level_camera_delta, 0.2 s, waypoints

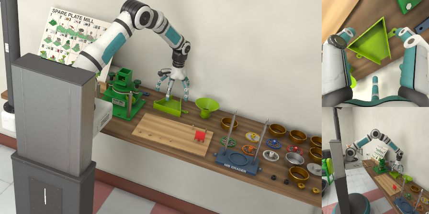R 201 1025 1784, 0 100 0, 40 0 92, 146, tips 0 -81 147, 77 -25 146, 47 65 146, -48 65 147, -77 -25 147. Base. Camera 1119, 7 53 84, 99 -13 0

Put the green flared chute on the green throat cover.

R499504500501500499499t500500500i500500500m500500500r500500500l500500500 B500500500
